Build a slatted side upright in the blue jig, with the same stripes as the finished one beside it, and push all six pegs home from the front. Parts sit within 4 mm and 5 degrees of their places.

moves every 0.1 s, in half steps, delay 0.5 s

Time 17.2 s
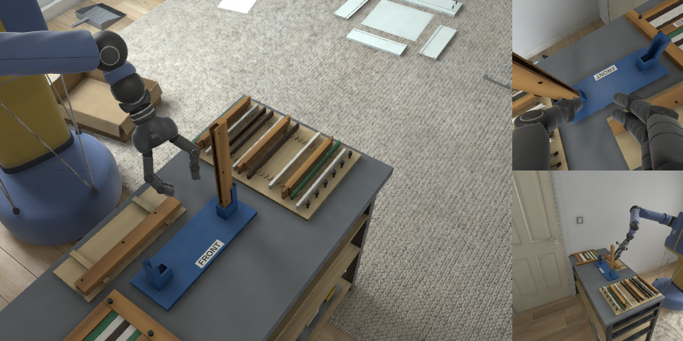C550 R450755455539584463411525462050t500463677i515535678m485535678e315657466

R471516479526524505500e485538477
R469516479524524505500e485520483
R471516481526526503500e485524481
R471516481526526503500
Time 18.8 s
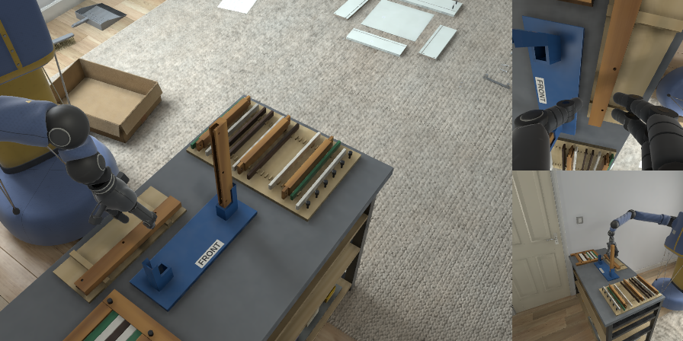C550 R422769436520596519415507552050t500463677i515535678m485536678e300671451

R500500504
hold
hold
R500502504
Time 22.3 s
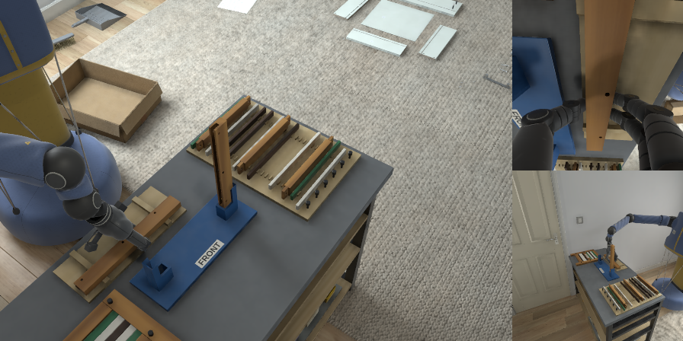C550 R419786434521594527420500561034t500473676i515529678m485529677e297684447

R500466504
R500480504
hold
R500502504
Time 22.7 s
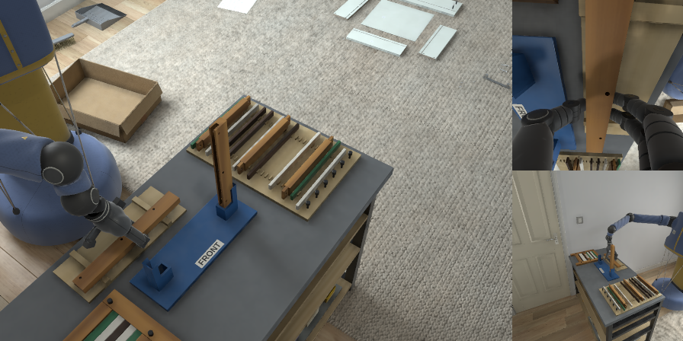C550 R418781435521594527420500561034t500473676i515529678m485529677e296681447

hold
hold
hold
R500498504
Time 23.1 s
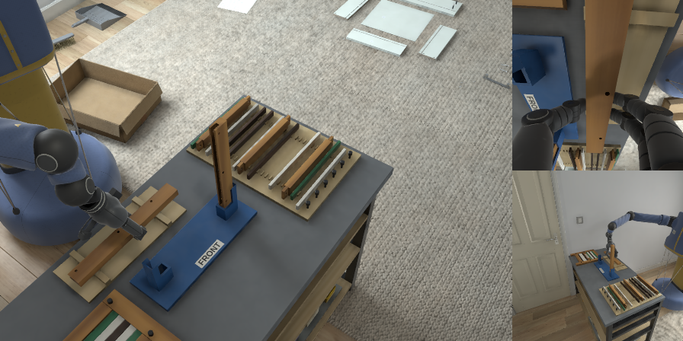C550 R418774434521594527420500561034t500473676i515529678m485529677e295677447

R500494504e514510505
R500488504e514504505
R500480504e514500505
R500476504e514494505
R500468504e514488505
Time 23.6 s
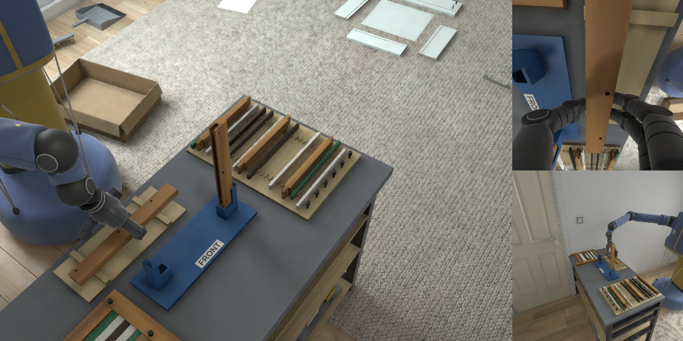C550 R418774434521594527420500561034t500473676i515529678m485529677e296677448

R498462504e514484505
R498458504e514480505
R500458504e514478505
R500460504e516480505
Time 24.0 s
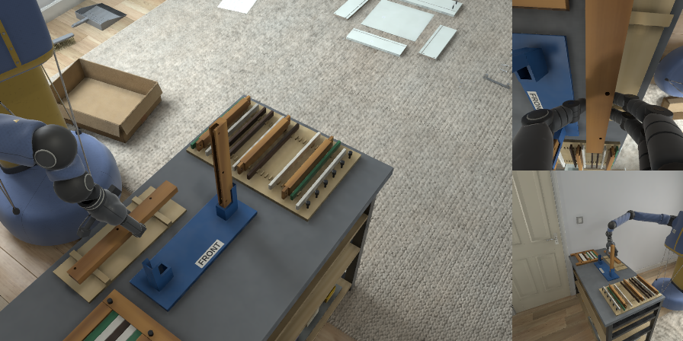C550 R419770434521594527420500561034t500473676i515529678m485529677e296674448

R500462506e516480505
R500462506e514480505
R500464504e514484505
R498468504e516486505
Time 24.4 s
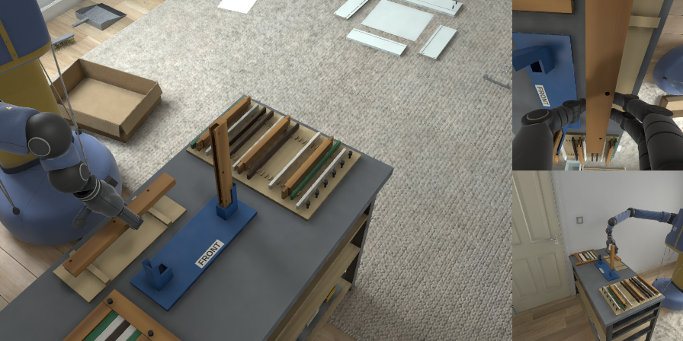C550 R418761434521594527420500561034t500473676i515529678m485529677e296666448

R498468504e516484505
R500464504e514484505
R500466504e516486505
R500468504e516486505
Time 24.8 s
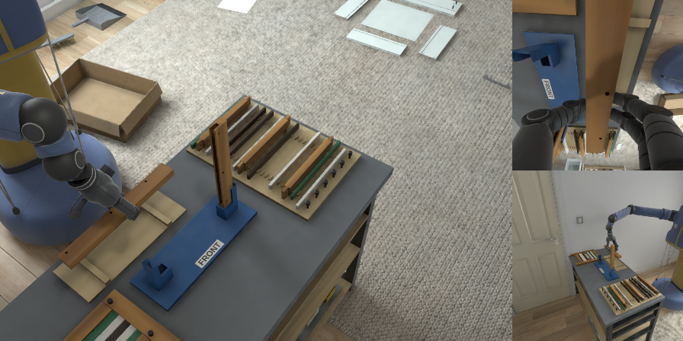C550 R419753435521594527420500561034t500473676i515529678m485529677e296657448

R500466504e516484505
R500464506e516484505
R500464506e514482505
R498466504e514484505
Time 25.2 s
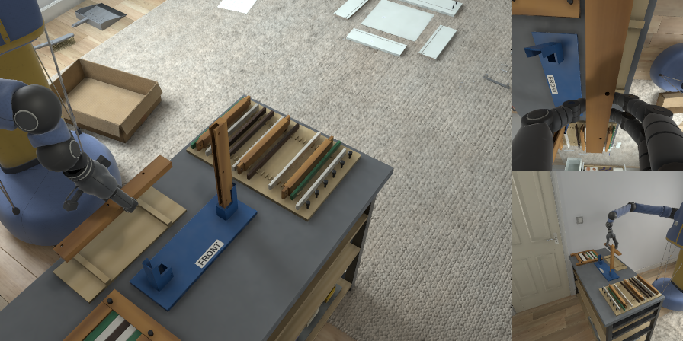C550 R419745434521594527420500561034t500473676i515529678m485529677e295649448

R498470504e516488505
R500468504e516486505
R500464506t500522492i500481493e516482505
R500462506e516480505
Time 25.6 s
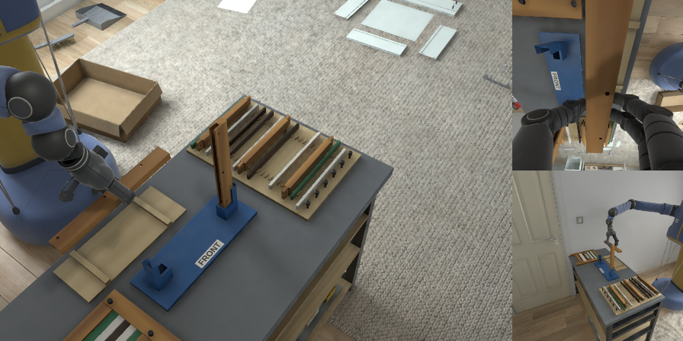C550 R419737434521594527420500561034t500473676i515529678m485529677e296641448

R500460506e516478505
R500458506e516476505
R498454504e518472507
R498458504e518476505
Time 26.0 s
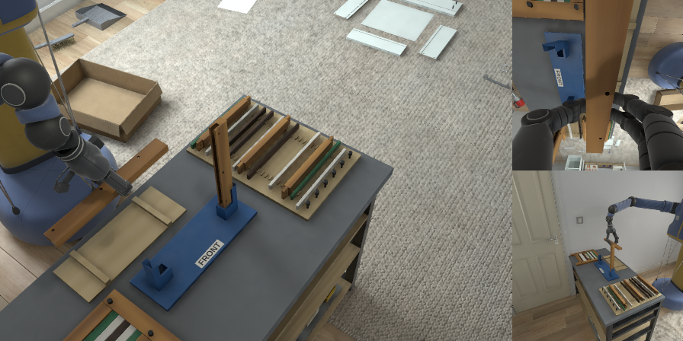C550 R419729434521594527420500561034t500473676i515529678m485529677e295634448

R500460506e516478505
R500458506e518476505
R500456504e518474507
R500460504e518478507
